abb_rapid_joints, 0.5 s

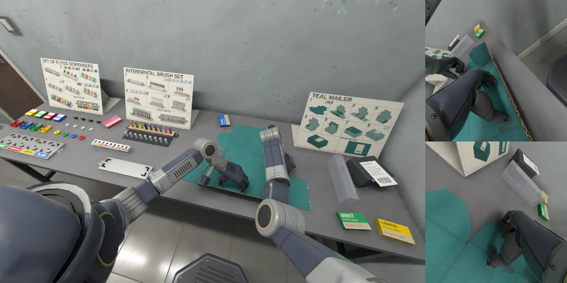R joints -27 51 30 38 -53 -87 93, 601 -150 1, -1 11 -99, 13 -99 -11, 32, tips 15 15 108, 15 81 108, 6 44 74, -10 40 66, -22 39 59. L joints 36 35 -68 84 63 -75 -58, 438 41 16, 1 0 -100, -4 100 0, 80, tips 15 2 124, 21 -94 125, 5 -93 124, -12 -95 122, -28 -96 107. Torso joints 582. Base. Camera 105 23 662, 64 20 -74, 30 -96 0
T_ROB_R: MoveAbsJ [-26.7,51.4,29.6,38.4,-53.5,-87.1,93.2], vmax, fine, tool0;
T_ROB_R: g_MoveTo 32.1;
T_ROB_R: Set_thumb [15.5,15.1,108.1];
T_ROB_R: Set_index [15.4,80.8,108.2];
T_ROB_R: Set_middle [6.4,43.7,74.3];
T_ROB_R: Set_ring [-9.7,40.5,65.8];
T_ROB_R: Set_little [-21.5,39.0,59.3];
T_ROB_L: MoveAbsJ [36.4,34.6,-68.5,83.7,62.7,-75.1,-57.8], vmax, fine, tool0;
T_ROB_L: g_MoveTo 79.9;
T_ROB_L: Set_thumb [14.7,1.7,124.4];
T_ROB_L: Set_index [21.2,-93.8,125.0];
T_ROB_L: Set_middle [4.7,-92.8,124.1];
T_ROB_L: Set_ring [-12.4,-94.6,121.7];
T_ROB_L: Set_little [-28.2,-95.6,106.7];
Set_torso [581.6];
Set_base [0.0,0.0,0.0];

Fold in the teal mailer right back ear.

T_ROB_R: MoveAbsJ [-24.7,52.8,38.2,45.8,-44.2,-89.1,80.9], vmax, fine, tool0;
T_ROB_R: g_MoveTo 30.7;
T_ROB_R: Set_thumb [15.0,15.0,107.8];
T_ROB_R: Set_index [16.2,76.3,108.5];
T_ROB_R: Set_middle [6.4,43.7,74.4];
T_ROB_R: Set_ring [-9.7,40.5,65.9];
T_ROB_R: Set_little [-20.6,38.7,59.3];
T_ROB_L: MoveAbsJ [36.5,33.7,-68.9,81.7,62.4,-74.2,-59.5], vmax, fine, tool0;
T_ROB_L: g_MoveTo 77.9;
T_ROB_L: Set_thumb [15.4,-0.2,124.8];
T_ROB_L: Set_index [21.1,-93.0,125.2];
T_ROB_L: Set_middle [4.4,-92.7,125.0];
T_ROB_L: Set_ring [-12.4,-94.4,121.7];
T_ROB_L: Set_little [-28.2,-95.9,106.6];
